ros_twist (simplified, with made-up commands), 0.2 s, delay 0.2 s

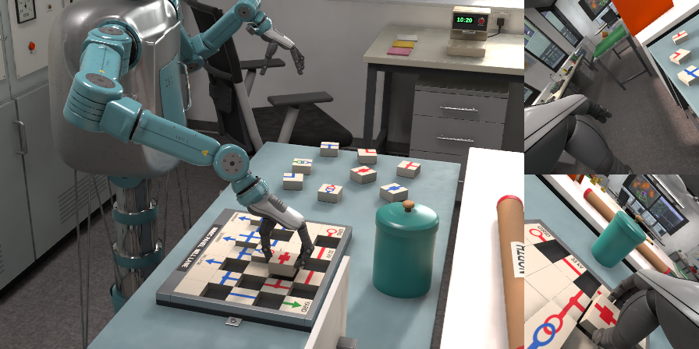R 467 -538 65, 1 -1 -100, 99 -16 1, 44, tips 15 16 124, 20 75 125, 3 75 125. L 361 421 182, 0 0 -100, -97 -26 0, 96, tips 15 12 123, 21 -106 124, 4 -106 125. Base. Camera 579 -1830 789, -11 91 -39, 99 12 1

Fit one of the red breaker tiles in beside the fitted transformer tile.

right_twist: {linear: {x: 0.001, y: 0.002, z: -0.044}, angular: {x: 0.00, y: 0.00, z: 0.00}}
right_gripper: {position: 0.029}
right_thumb: {thumb_x: 0.000, thumb_y: 0.000, thumb_z: 0.000}
right_index: {index_x: 0.000, index_y: 0.000, index_z: 0.000}
right_middle: {middle_x: 0.000, middle_y: 0.000, middle_z: 0.000}
left_twist: {linear: {x: 0.000, y: 0.000, z: 0.000}, angular: {x: 0.00, y: 0.00, z: 0.00}}
left_gripper: {position: 0.096}
left_thumb: {thumb_x: 0.000, thumb_y: 0.000, thumb_z: 0.000}
left_index: {index_x: 0.000, index_y: 0.000, index_z: 0.000}
left_middle: {middle_x: 0.000, middle_y: 0.000, middle_z: 0.000}
cmd_vel: {linear: {x: 0.000, y: 0.000}, angular: {z: 0.00}}
